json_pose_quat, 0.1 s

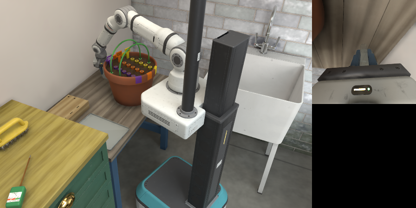R 758 -58 77, 15 -19 -97, 78 62 0, 22. Base. Camera -576 920 1046, 52 -60 -61, -75 -67 1
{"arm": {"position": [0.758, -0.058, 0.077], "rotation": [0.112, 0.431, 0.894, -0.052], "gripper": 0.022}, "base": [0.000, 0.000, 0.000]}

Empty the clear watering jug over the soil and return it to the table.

{"arm": {"rotation": [0.114, 0.431, 0.894, -0.053], "gripper": 0.000}}
